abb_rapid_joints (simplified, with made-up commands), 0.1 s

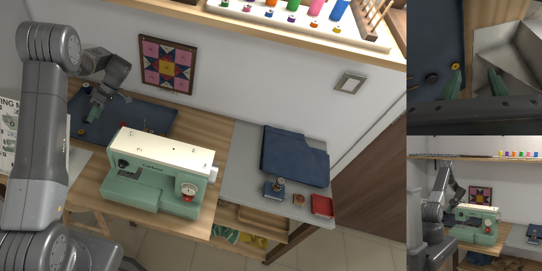R joints -14 61 58 28 88 -85, 577 174 133, -49 37 -79, -87 -11 49, 46. Torso joints 525. Base. Camera -8 -314 892, 64 5 -77, 23 -97 12
MoveAbsJ [-13.6,61.3,57.7,28.2,87.6,-85.0], v10, fine, tool0;
g_MoveTo 46.1;
Set_torso [525.2];
Set_base [0.0,0.0,0.0];

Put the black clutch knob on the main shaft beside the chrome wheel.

MoveAbsJ [-17.2,61.4,56.9,23.0,83.3,-89.9], v300, fine, tool0;
